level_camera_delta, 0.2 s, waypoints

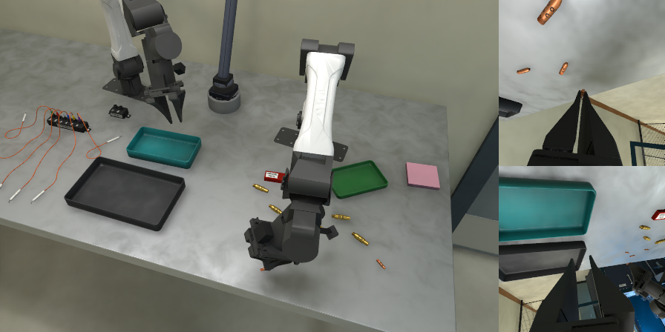R -184 636 762, 15 86 -49, 99 -14 6, 22. L 41 731 408, -53 84 -11, 23 2 -97, 5. Camera 763, 0 73 69, 100 0 0

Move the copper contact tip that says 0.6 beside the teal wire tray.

R500500500498500501500 L443458637505442479497
